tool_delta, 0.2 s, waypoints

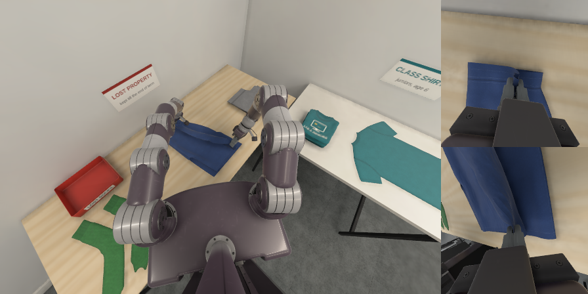R 74 781 444, -44 84 -31, 56 52 64, 4. L -317 786 610, -37 91 17, 66 13 74, 9. Base. Camera 1597, 0 88 48, 100 0 0

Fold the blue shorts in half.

R499516511501502500496 L499501506501501500495 B501500500
